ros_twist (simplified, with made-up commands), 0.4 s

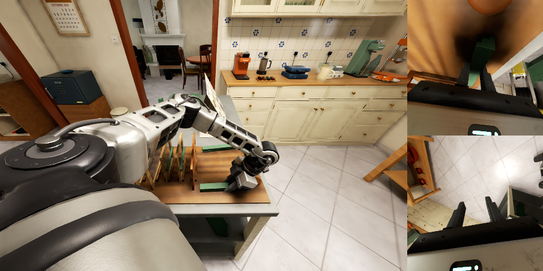R 407 -333 364, 36 -11 -93, -88 27 -38, 46. L 371 217 26, -38 33 -86, -65 -76 -1, 23. Base. Head 47 38. Camera 99 63 514, 54 58 -62, 73 -68 0

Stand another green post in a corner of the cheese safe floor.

right_twist: {linear: {x: 0.000, y: 0.000, z: 0.000}, angular: {x: 0.00, y: 0.00, z: 0.00}}
right_gripper: {position: 0.046}
left_twist: {linear: {x: 0.001, y: 0.002, z: 0.089}, angular: {x: 0.00, y: 0.00, z: 0.00}}
left_gripper: {position: 0.000}
cmd_vel: {linear: {x: 0.000, y: 0.000}, angular: {z: 0.000}}
head: {pan: 0.00, tilt: 0.00}
